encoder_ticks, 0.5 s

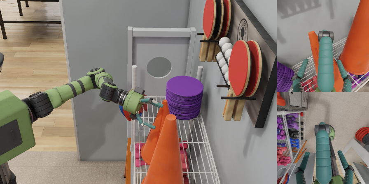R joints 114 41 -100 88 -72 97 -134, 508 -213 62, 0 0 -100, 0 -100 0, 102. L joints 121 90 -97 123 -144 63 -105, 534 469 224, 92 36 -18, 39 -89 23, 102. Torso joints 882. Camera 1144 -315 1031, -56 60 -58, 72 69 2
3346,2520,910,3046,1225,3149,521,102,3421,3074,944,3451,414,2770,854,102,882

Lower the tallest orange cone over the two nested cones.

3346,2519,910,3046,1225,3149,521,102,3437,2930,1008,3506,389,2930,928,102,882
